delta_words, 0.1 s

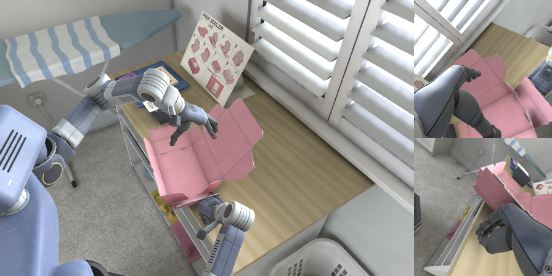R -5 987 561, -3 100 5, -57 -6 82, 0, tips 13 44 122, 22 52 126, 3 54 126, -13 51 121, -27 53 109. L -46 728 695, -9 100 -3, -94 -9 -34, 96, tips 15 19 119, 21 -113 121, 4 -114 121, -12 -114 118, -28 -111 97. Base. Camera 1773, -1 72 69, 100 1 0

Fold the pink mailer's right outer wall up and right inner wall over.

R near 1 tipaway 1 tipleft 1t505528485i498484492m501491495r500501500l500501500 L left 3 down 2 away 2 tipaway 0t500500500i500497498r500500500l500499500 B500500500
